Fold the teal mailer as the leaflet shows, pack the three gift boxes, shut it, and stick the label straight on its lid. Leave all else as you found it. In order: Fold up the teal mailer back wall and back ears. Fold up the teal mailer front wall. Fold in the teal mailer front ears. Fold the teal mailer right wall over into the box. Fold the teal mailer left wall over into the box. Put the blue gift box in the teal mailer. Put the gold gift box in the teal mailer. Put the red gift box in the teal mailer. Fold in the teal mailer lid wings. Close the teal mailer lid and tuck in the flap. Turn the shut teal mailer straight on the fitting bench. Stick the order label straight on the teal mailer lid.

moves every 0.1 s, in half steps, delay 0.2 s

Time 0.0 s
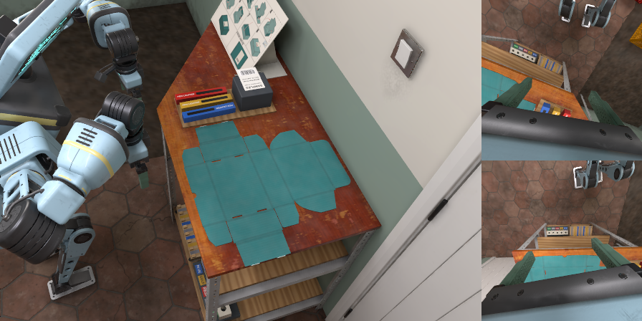C553 R452729409500600500449500586110e418690342 L435744486501600500449500586110e391702548

hold
R500496500 L500496500
R500486500e512504497 L500486500e506508498
R500474500e519500495 L499474498e508506498
R499464498e515486496 L499464498e507496496
R499456498e508472498 L500454500e504486493
R498452501e504466499 L500452500e502480493
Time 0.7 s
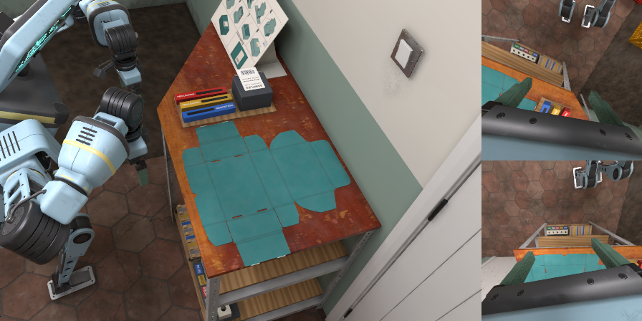C553 R452724408500600500449500586110e420689341 L435738486501600500449501586110e392702547

R498456501502500499500e502466499 L500456500501500498500e500476494
R500458500e502466499 L500458500e500476494
R502462499e502464499 L500460500e498474494
R500460500e500460500 L500460500e498472494
R500458500499500498500e500460500 L500460500e498470494
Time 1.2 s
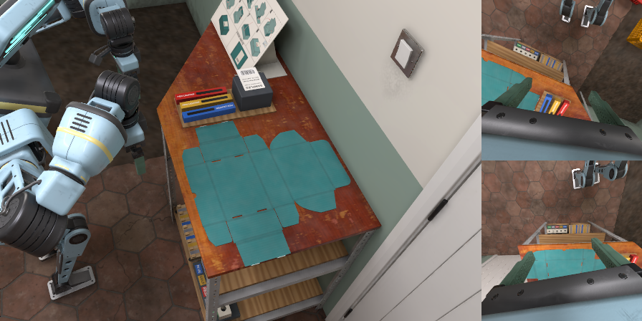C553 R452711408500600501449499586110e421679341 L435726486502600500449501586110e392696546

R500458500e498458501 L500458500e498468494
R500458500e498458501 L500458500e498468494
R500458500e498458501 L500460500e498470494
R500460500e498458501 L500458500e498470492
R500462500e498458499 L500460500e496470493
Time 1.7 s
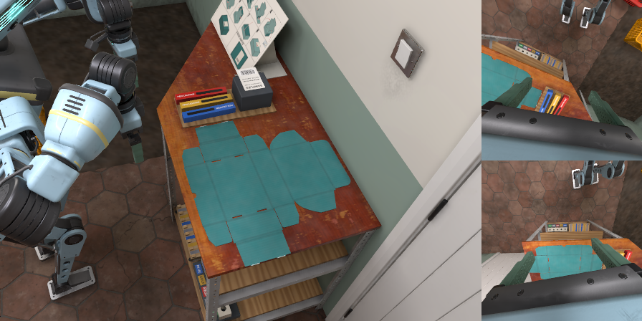C553 R452700408501600501449500586110e420668341 L435714486502600500449501586110e392687544

R500458500e498456499 L500460500e496468493
R500456500e496452499 L500458500e495468491
R500458500e496452499 L500460500e495470491
R500468500e498456499 L500468500e495476491
R502478501501500502500e499458498 L500478500e494482491
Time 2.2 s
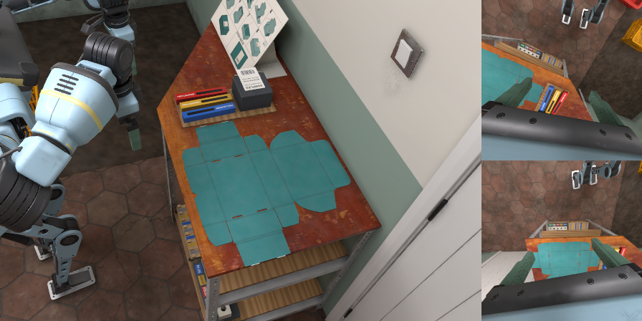C553 R452689408501600501449500586110e420658341 L435704486502600500449501586110e391680542

R502492501499500502500e502476499 L500492500499500502500e498500492
L502502499e501510496
R500504500
L500494500
hold
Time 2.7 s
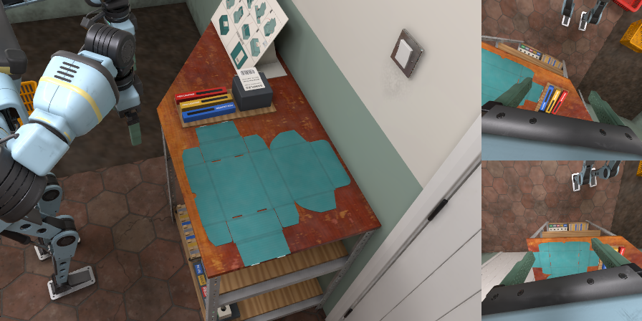C553 R452686409500600500449500586110e420650341 L435701486500600499449501586110e390678540

hold
B500499500
B500496499
B500492497
R501498498 B501488495
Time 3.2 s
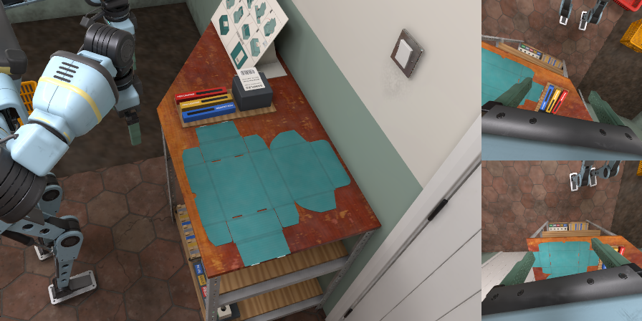C553 R452686408500600500449500586110e420650341 L435701486501600500449501586110e390678540

B501484493
B501480492
B501477491
B501473490
B501470489
